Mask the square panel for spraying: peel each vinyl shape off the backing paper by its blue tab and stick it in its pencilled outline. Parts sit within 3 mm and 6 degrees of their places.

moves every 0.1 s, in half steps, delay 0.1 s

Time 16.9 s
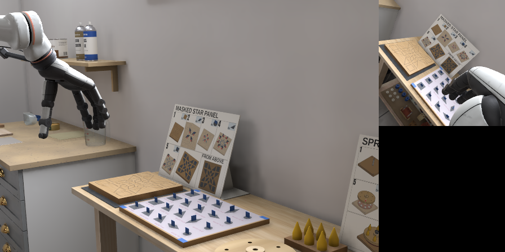C510 R418558601500600500561500579136t521485675i530648677m506649678r482650673l460647646e305491606

hold
B503497500
B512489500
B524478500
B534469500
B539464499
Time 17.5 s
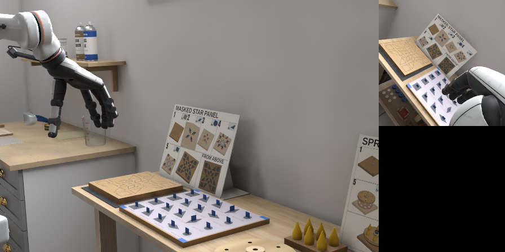C510 R427558603501600500561499579136t521484675i530648677m506649678r482650673l460647646e311491608

B540463499
B538465500
B531472500
B520481500
B509491500
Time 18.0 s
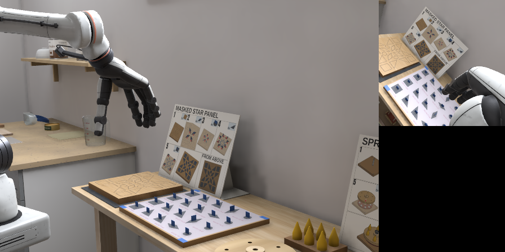C510 R454559607499600500561500579136t521484675i530648677m506649678r482650673l460647646e339491612

hold
hold
hold
hold
hold
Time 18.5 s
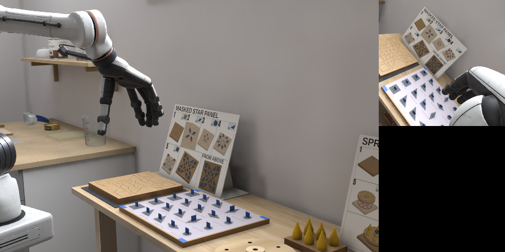C510 R455558607500600500561500579136t521484675i530648677m506649678r482650673l460647646e342491612

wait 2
Rm500499500
Ri498500500m500483501r500491501l500499501
Ri495500500m500439481r500454496l502475509
Ri493500499m502420447r502415462l507431500
Ri494500499m503442437r503427433l510414462
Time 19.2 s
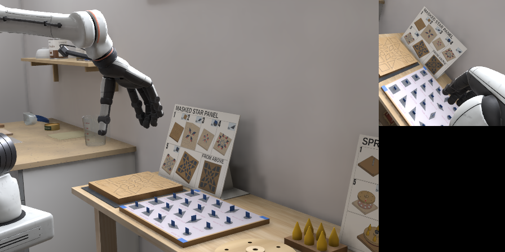C510 R455558607500600500561500579128t521484675i527648677m505620675r482630674l461639650e342491612

Rm502478457r503465432l506444435
Rr501493463l502483445
Rm501499492r501499488l501500479
Rm501500494r500500497l501500497
Rr500500498l501500497
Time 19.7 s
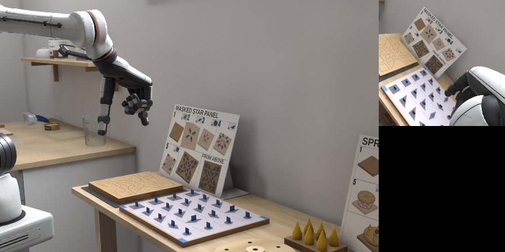C510 R455558607500600500562500579099t521484675i522648676m508562610r486557596l469555588e342491613

Rl500501496
Rr500500499
Rt500501501i500495502
R506506502500504500500t500506501i500486502
R516518506501508498500t500511501i500482501
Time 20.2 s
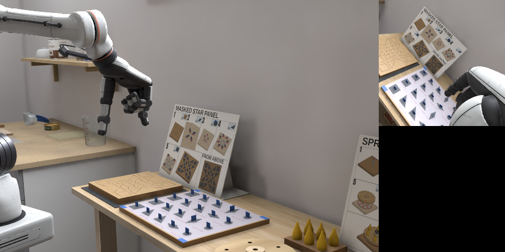C510 R455558607500600500561500579098t521485675i521647676m509562606r486557594l469555585e342491612

R531538513503514497500t500515501i500488500
R547558519504522495500t500513500i500491500
R559572524505526494500t500512500i500488500
R563576525505528494500t500512500i500488500
R563578525505528491500t500512500i500488500
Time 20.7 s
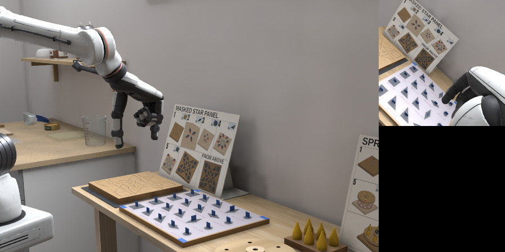C510 R465570611501600503573497568067t522504677i522623678m509562606r486557594l469555585e345490610

R564578526503528490500t500511500i500488500
R559572524503526490500t500510500i500488500
R548564520503524490500t500510500i500488500
R532546515502520491500t500510500i500488500
R521530510501512493500t500510500i500488500
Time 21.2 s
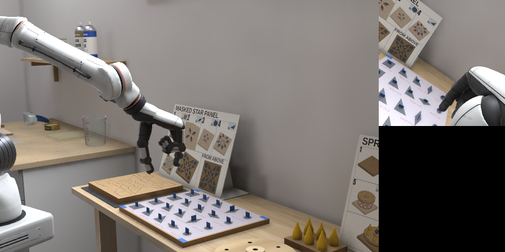C510 R482591617507600505587492549039t522522677i522603678m509562606r486557594l469555585e357489606

R512514505t500510500i500488500
R502504501500502497500t500511500i501489500
Rt500511500i500494500
R499498502t500511500i500496500
Rt500501499i500497499
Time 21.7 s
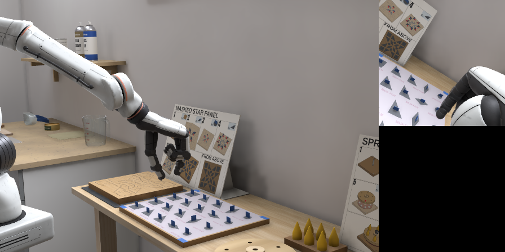C510 R485595618509599505589489543016t522537677i522587678m509562606r486557594l469555585e359489606

Rt501508498i502489497m500500497r500500498l501500498
Rt500503500i499500500m499500500r500501500l501500499
R500506500i499503501r500500501e500506500
R500518500t499501501e500520500
R500534500t500506498i501494498m500500498r500500499l500500499e500534500
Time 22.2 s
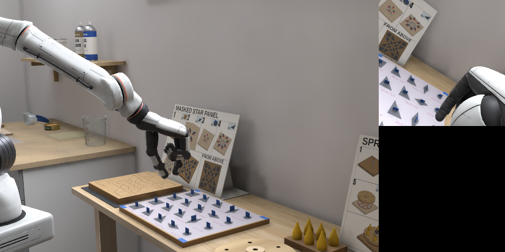C510 R485595619510599505589489543004t522547676i522582678m509562605r486557593l470555584e359489606

R498544499t500502500i500501500m501500500r500501500l500500501e500542500
R498552499r500500501l500500501e506542500
R499550502m500500501r500500501e503542500
R499544502e500542500
R500540500e500542500
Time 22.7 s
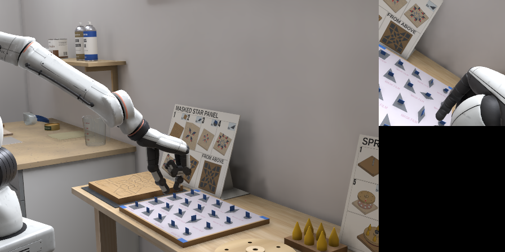C510 R485608619510599505589489543002t522549676i523583678m509562606r486557594l470555585e360499606

R500538500e500542500
R500540500e500542500
R497540500e497542500
R498538499e497540500
R500540500e500542500
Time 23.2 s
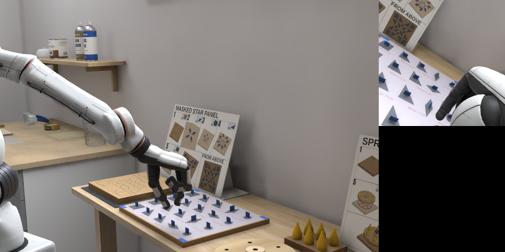C510 R485619619510599505589489543002t522549677i523583678m509562606r486557594l470555585e360511606

R500534500e497542500
R499520502e492534501
hold
R500500500
hold
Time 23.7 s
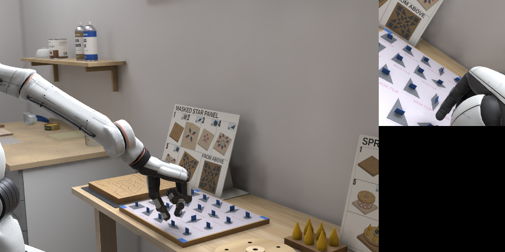C510 R485626619510599505589489543002t522549677i523583678m509562606r486557594l470555585e359520606

hold
hold
R499512502t500504500i500498500
R499522504t499505500i500497500
R500524503t499505500i500496500
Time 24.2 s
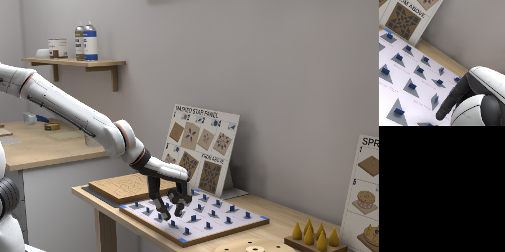C510 R485627619510599505589489543001t522550677i523583678m509562606r486557594l470555585e360520606

R499516502501500498500t500505500i501496500
R497508500t500505500i500496500
Rt500504500i500496500
Rt500501500i500496500
Rt500502499i500499499
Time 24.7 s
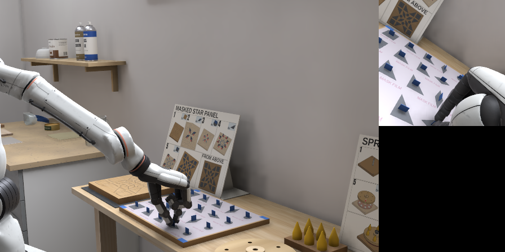C510 R485631619510599506589488543000t521557677i523578678m509562606r486557594l470555585e361520606

R500500500t501506498i501496498m500500497r500500497l500500498
Rt501510497i501492497m500499495r500500496l501500496
R500498500r500500496l501501496
R500496500i502491497m500500495r500500496l501501496
R500490500t501509497m500500495r500500496l501501496
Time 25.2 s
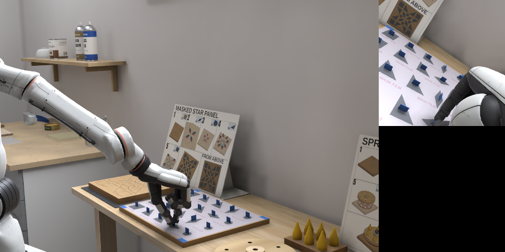C510 R485631619510599506589488543000t521559676i523576678m509561601r486557590l470556581e361520606

R497482503m500500496r500500496
R493468515502494501500m500500496r500501496l500501497
R485460532502488501500m500500496r500501496l500501497
R473462562500484500500m500500496r499501496l500501497
R461470588500480500500m500501496r499501497l500501497
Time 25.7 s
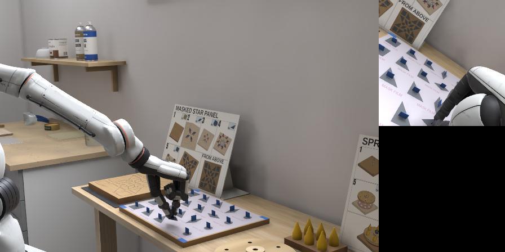C510 R484626621510599507588488546000t522559676i524576678m509561595r486558585l470557576e358520606

R451482603499478502500
R449494609500478500500m500502498r500502498l500501498
R450500610502478501500
R450500610503478503500
R450498613503478503500m500500499r499502499
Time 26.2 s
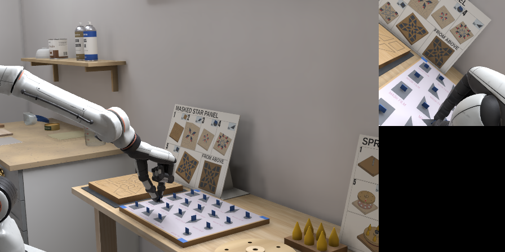C510 R471620649509599507577489563000t522559676i524576678m509564590r486560580l469559572e350521604

R449500612503478500500
R447500613504478501500
R450500610504478501500
R450498613504478501500
R450498610503478503500
